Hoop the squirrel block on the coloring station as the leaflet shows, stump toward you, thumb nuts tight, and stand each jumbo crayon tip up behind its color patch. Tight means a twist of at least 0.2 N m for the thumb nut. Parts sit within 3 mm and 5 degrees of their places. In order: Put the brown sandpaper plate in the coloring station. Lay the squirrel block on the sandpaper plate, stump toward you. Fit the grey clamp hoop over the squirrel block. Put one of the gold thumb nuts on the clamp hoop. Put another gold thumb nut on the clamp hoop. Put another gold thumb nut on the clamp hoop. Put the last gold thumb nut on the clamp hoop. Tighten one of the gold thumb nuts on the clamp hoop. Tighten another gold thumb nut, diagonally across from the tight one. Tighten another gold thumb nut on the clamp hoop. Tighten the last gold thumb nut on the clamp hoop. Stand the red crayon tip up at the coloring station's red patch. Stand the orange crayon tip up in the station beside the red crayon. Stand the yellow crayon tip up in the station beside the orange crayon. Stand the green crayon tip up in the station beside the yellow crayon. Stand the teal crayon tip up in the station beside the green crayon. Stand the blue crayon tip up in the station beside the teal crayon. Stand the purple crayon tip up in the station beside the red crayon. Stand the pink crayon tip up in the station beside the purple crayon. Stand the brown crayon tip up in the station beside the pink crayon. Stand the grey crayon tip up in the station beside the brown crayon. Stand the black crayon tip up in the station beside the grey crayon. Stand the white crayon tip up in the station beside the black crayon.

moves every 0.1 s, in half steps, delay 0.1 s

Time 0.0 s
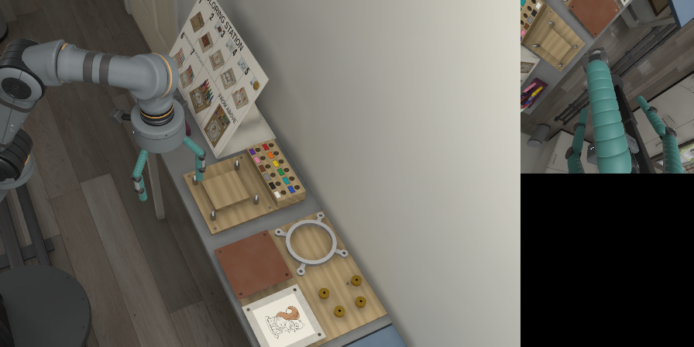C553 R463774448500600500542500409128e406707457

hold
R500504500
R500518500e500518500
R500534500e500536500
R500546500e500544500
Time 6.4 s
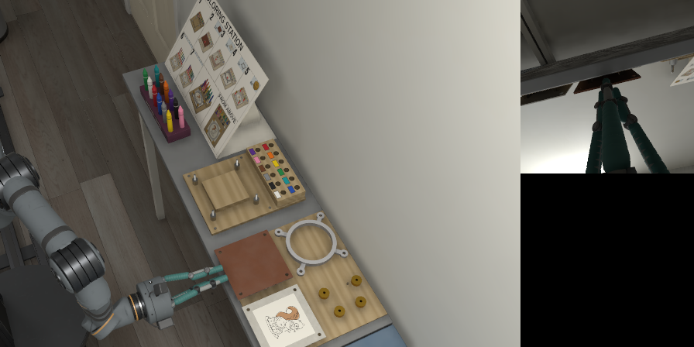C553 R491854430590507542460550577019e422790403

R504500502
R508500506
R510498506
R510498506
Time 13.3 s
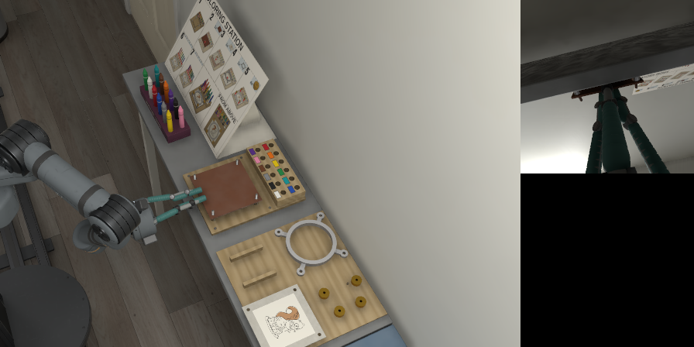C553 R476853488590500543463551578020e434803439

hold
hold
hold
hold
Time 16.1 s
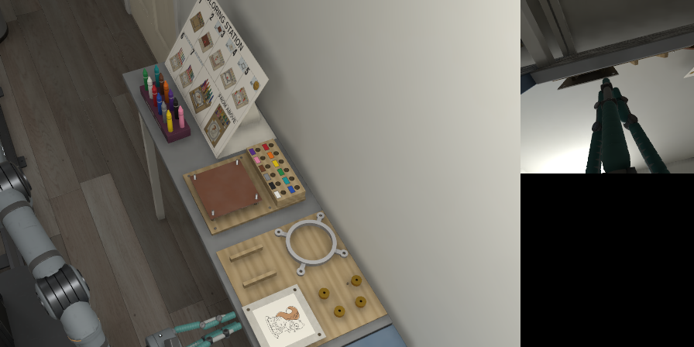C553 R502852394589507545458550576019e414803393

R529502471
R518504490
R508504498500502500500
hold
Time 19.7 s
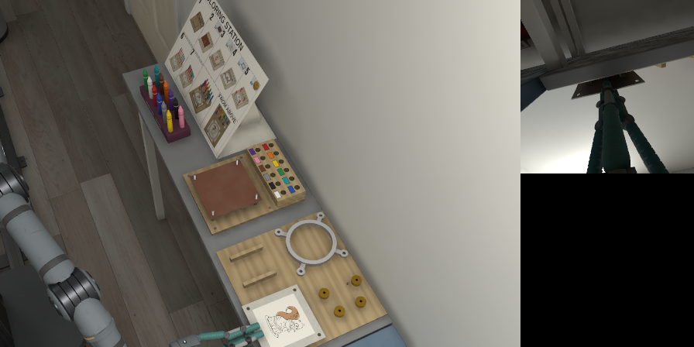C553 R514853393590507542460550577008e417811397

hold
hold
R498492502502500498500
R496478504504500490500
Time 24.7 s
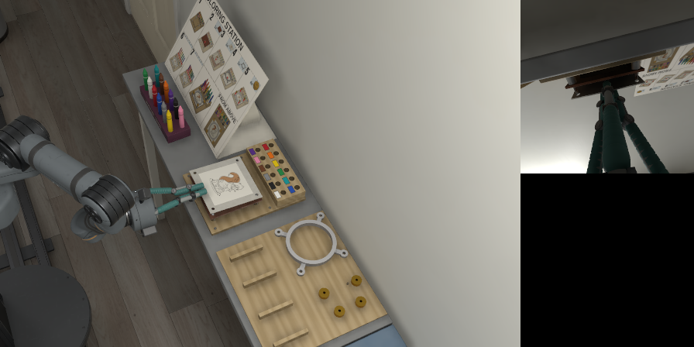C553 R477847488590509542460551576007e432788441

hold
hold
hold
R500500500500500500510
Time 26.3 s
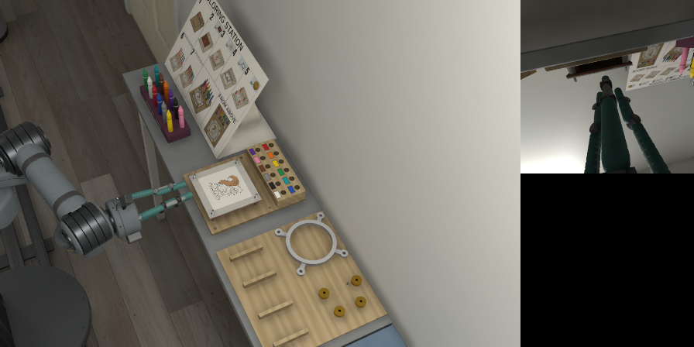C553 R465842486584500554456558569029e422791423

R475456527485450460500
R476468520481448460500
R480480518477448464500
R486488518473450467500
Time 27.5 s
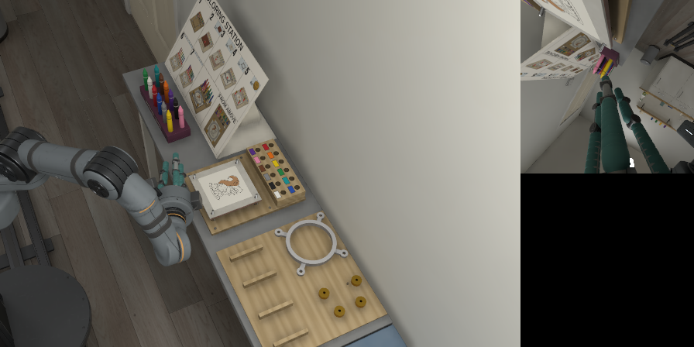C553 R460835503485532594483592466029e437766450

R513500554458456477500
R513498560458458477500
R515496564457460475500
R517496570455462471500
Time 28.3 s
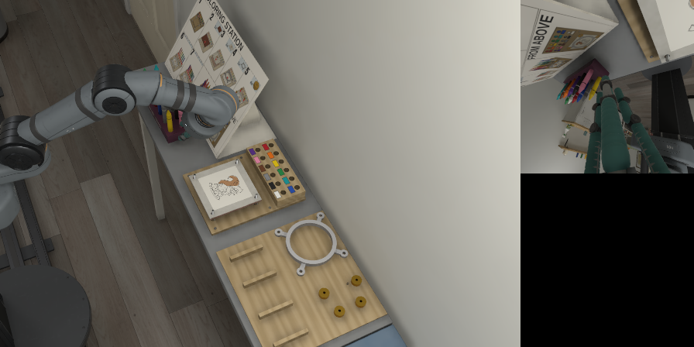C553 R467833531469586540545550427029e434754491

R512482602467466457500
R508480604471466457500
R508480598475468458500
R506484580481474466500
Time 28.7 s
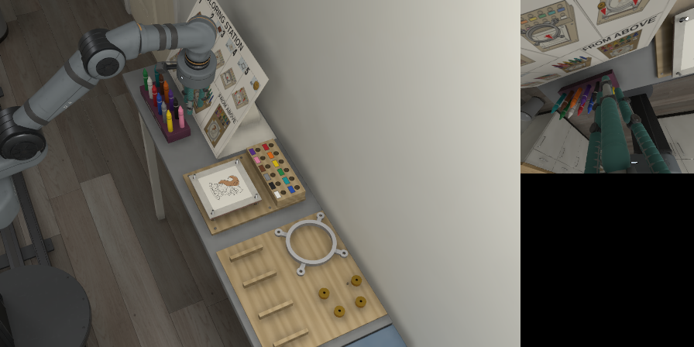C553 R470829552492599512574514434029e424751515

R503490556488482476500
R505496530494490486500
R502498512498496494500
hold
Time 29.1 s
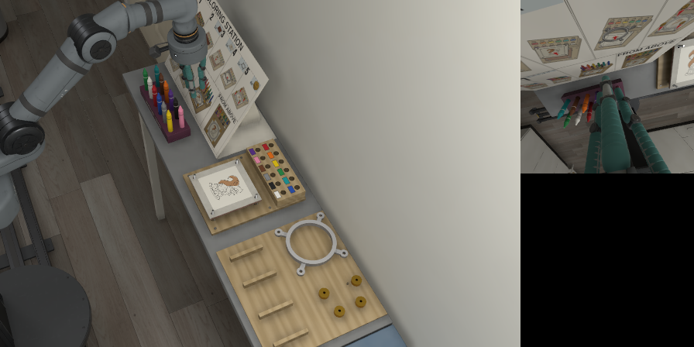C553 R470827563507600503582496443029e416751528

hold
hold
B500498500
B500493500
B500484500
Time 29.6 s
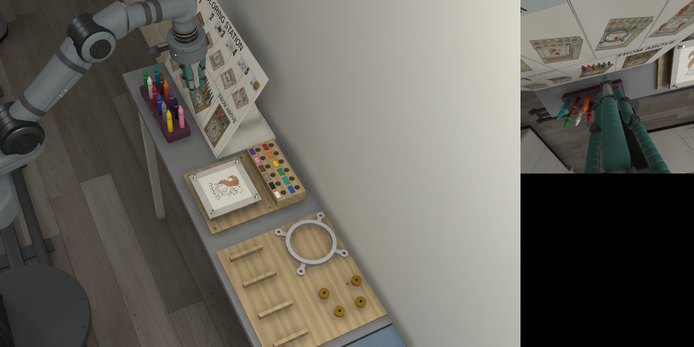C553 R471827563507600503582496443029e417751527

B500476500
B500468499
B500460499
B501453499
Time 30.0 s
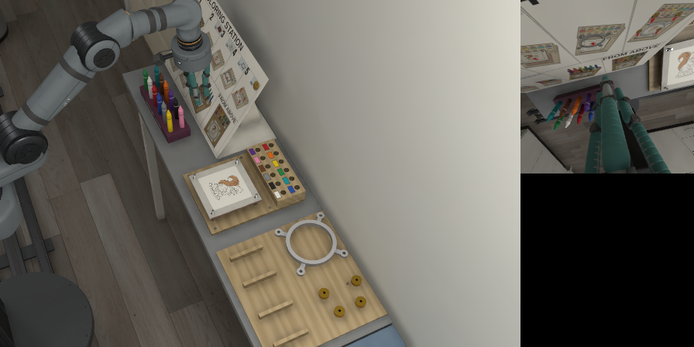C553 R475827554507600503582496443029e421751519

B501448500
B500443499
B500438499
B501434499
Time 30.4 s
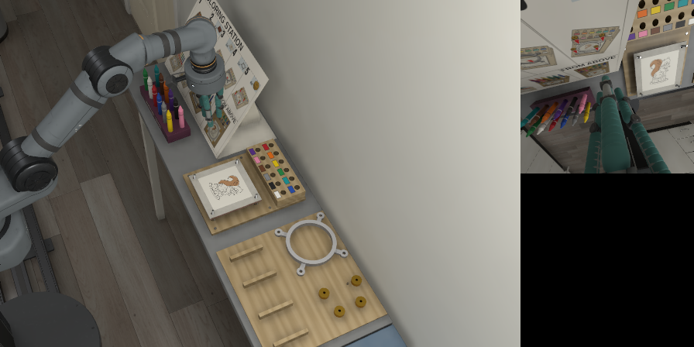C553 R485827534507600503582496443029e430751499

B501433499
B500431499
B501429499
B501430499
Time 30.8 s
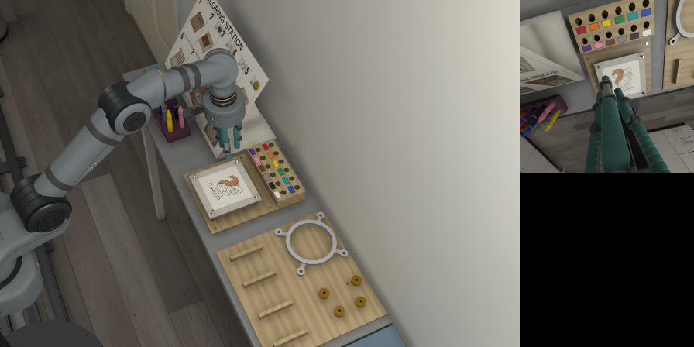C553 R499827503507600503582496443029e447751465

B501431499
B501434499
B501436499
B501441499
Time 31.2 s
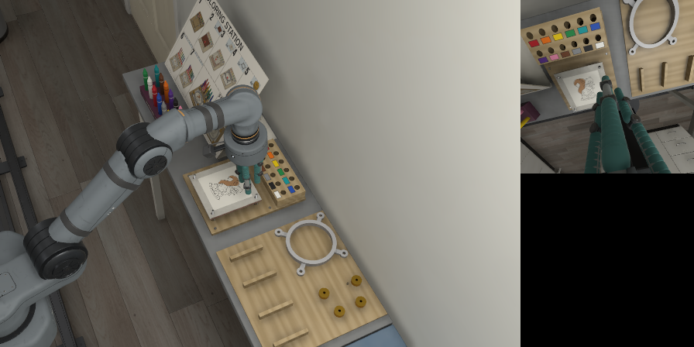C553 R511827479507600503582497442029e456751444

B500446500
B501452500
B501459499
B500466499
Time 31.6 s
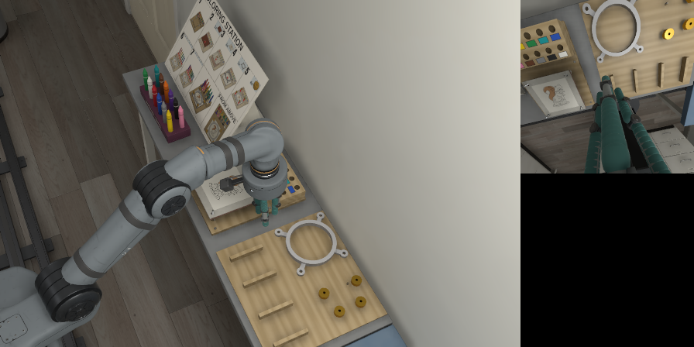C553 R521826457507600504582497442029e467751422

B501473500
B501480500
B500489500
hold
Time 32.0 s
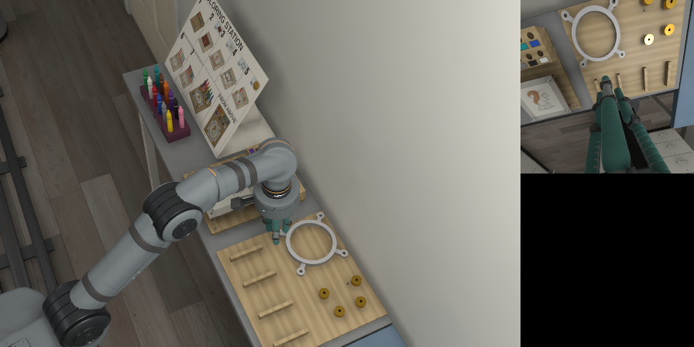C553 R527827445507600504581497442029e473751410

R498500502
hold
hold
hold
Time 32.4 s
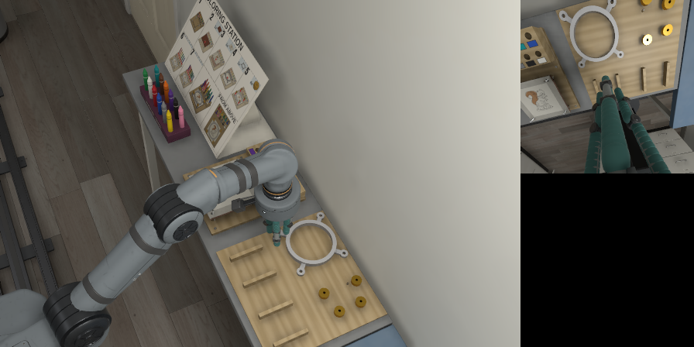C553 R527827445507600503581496442029e473751411

hold
hold
R504514504
R510528508
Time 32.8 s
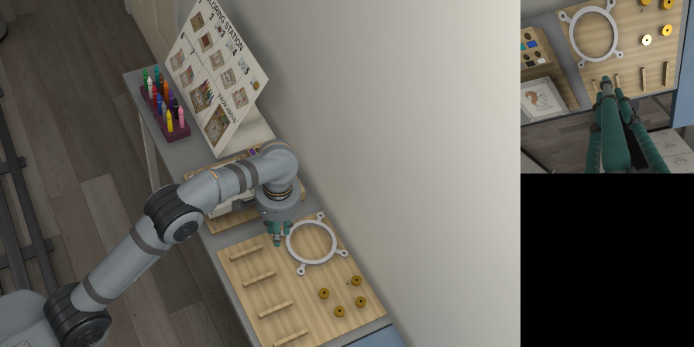C553 R527827445507600503581496442029e473751410

R519548515
R523562519500498500500
R525568519
R525566519500498500500
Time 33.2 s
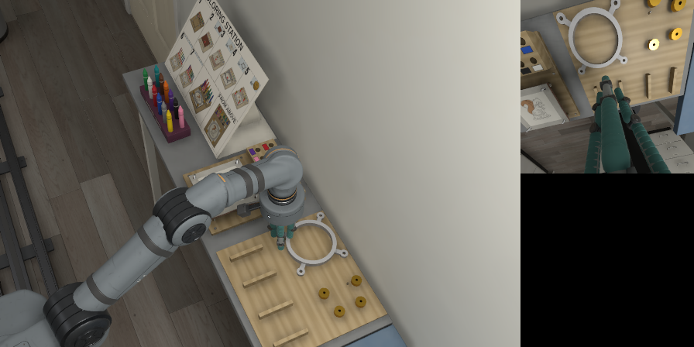C553 R531836447506600503582497442029e477758413

R518552513
R510534508
R506514504
hold
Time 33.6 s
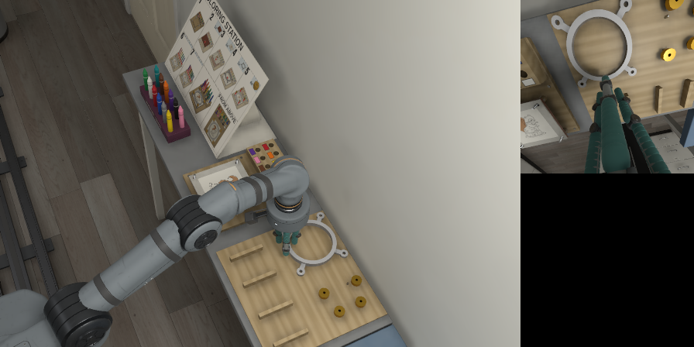C553 R534848450506600503582497443029e481769416

R500500500
hold
hold
hold
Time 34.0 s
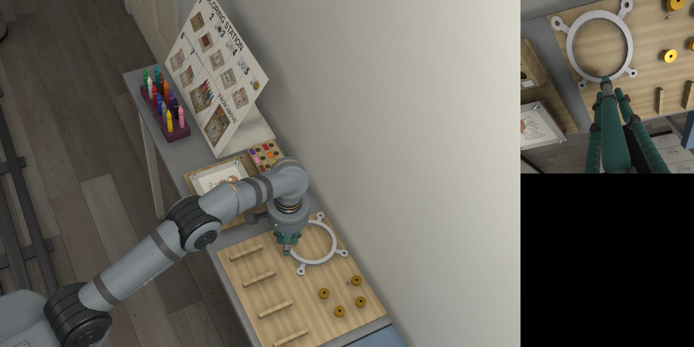C553 R534848450506600503582497443030e481769416

hold
hold
R506512500
R512522500
R510528500
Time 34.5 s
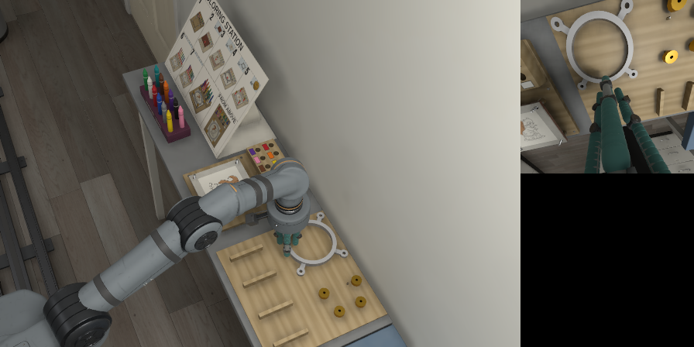C553 R535850450506600503582497443029e481769416

R506528502
R502526502
R502522502
R502514500
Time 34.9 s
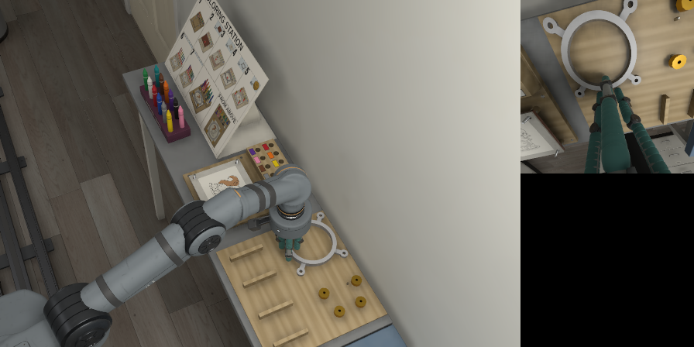C553 R536856451506600503582497443029e483774417

hold
hold
R500498500500500500471
hold
hold
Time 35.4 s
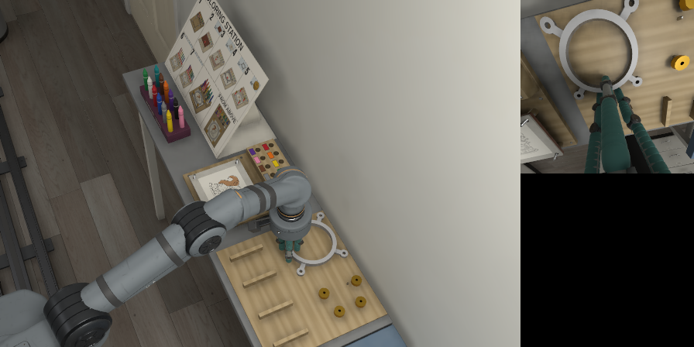C553 R536857450506600503582497443029e483775417

hold
hold
hold
R500498500
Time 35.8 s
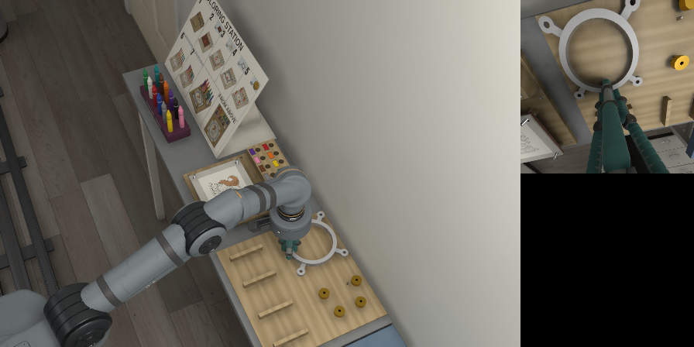C553 R536856450506600503582497443014e483775417

R500484502
R494466504
R472452515
R449446530
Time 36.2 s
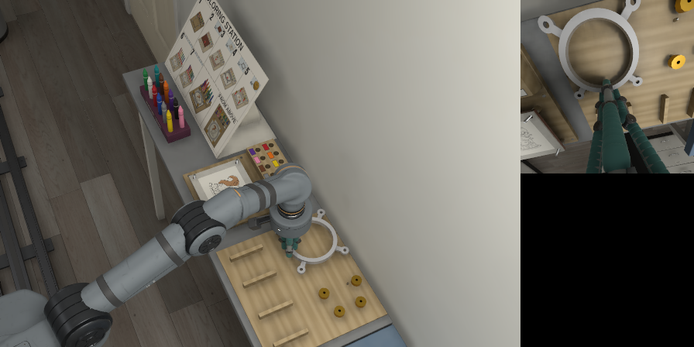C553 R536852451506600503582497443014e481770417

R429448544498498502500
R416458553
R412468557496500502500
R410474561
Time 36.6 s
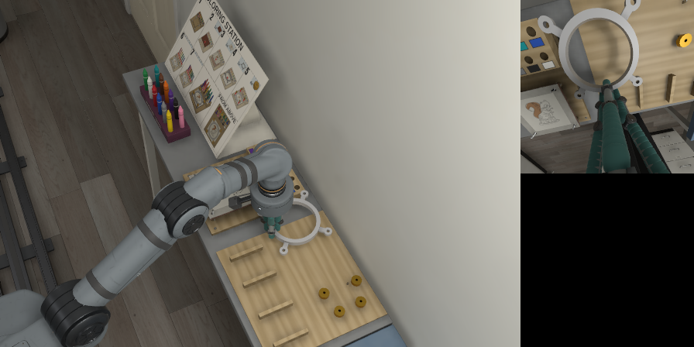C553 R520842461505600503583497444014e469759423

R410480563498500504500
R412486563
R414492563498500504500
R412498563
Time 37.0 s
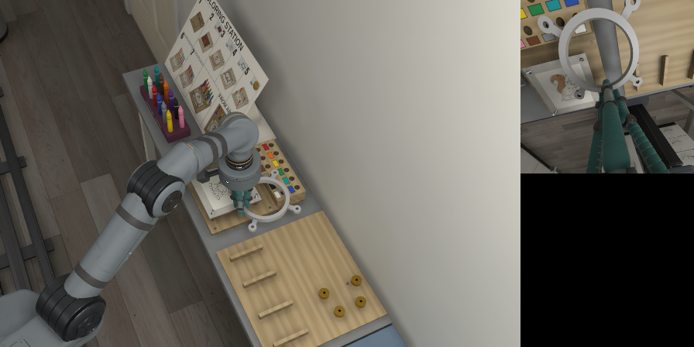C553 R501838475504600501582498444014e458756431

R414504561500500502500
R424510554500500502500
R445514540500500502500
R467518525
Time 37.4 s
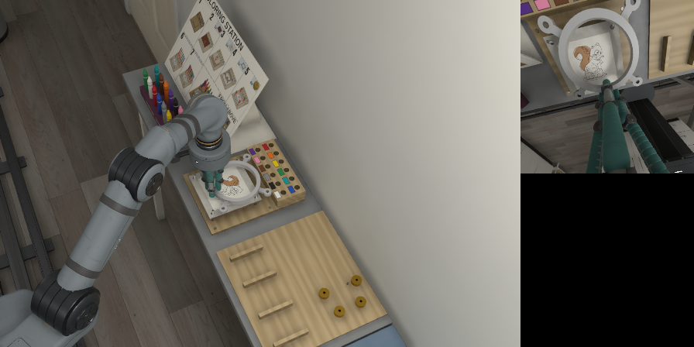C553 R485838486502600500583498444014e451757438

R486514510
hold
hold
R500498500
